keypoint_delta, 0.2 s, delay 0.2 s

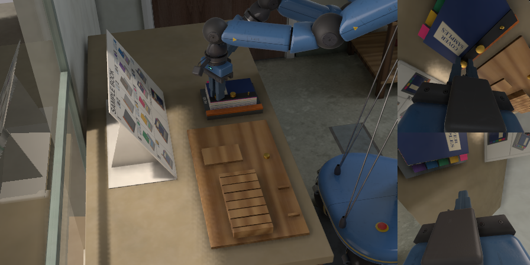R 46 1000 1604, -63 76 -15, -76 -64 -11, 0. L 9 1035 1420, 0 100 0, 64 0 -77, 16. Base. Camera 1109, -3 64 77, 100 5 0

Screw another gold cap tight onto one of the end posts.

R499500500 L500501499480501477519501524 B500500500
